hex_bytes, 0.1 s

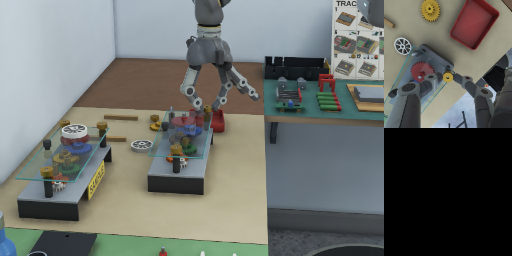R 43 486 1372, 0 100 0, 90 0 44, 23, tips 0 -24 176, 30 124 157, 0 22 178, -30 125 157. Base. Camera 603, 0 37 93, 100 -1 0

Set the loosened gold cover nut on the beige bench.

7FA8038007FF7FE62BF3E8008107FB8007D48258007DD7EB8007E1819800800800
